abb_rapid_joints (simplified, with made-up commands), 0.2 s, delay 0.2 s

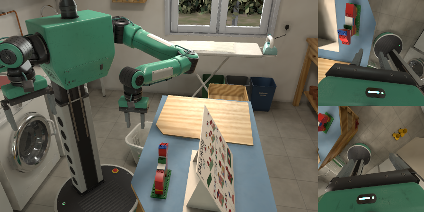R joints 124 74 -107 122 -74 98 -132, 445 -369 413, 0 0 -100, 0 -100 0, 110. L joints 75 16 -80 104 -103 99 31, 497 -24 241, 0 1 -100, -82 -58 0, 48. Torso joints 780. Base. Camera 1193 -569 840, -62 60 -50, 71 71 -2
T_ROB_R: MoveAbsJ [123.6,73.5,-107.4,122.3,-74.2,97.6,-131.6], v10, fine, tool0;
T_ROB_R: g_MoveTo 110.0;
T_ROB_L: MoveAbsJ [74.6,15.9,-80.1,104.1,-103.4,99.0,31.0], v10, fine, tool0;
T_ROB_L: g_MoveTo 48.1;
Set_torso [780.0];
Set_base [0.0,0.0,0.0];

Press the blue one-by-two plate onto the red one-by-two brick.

Stop;
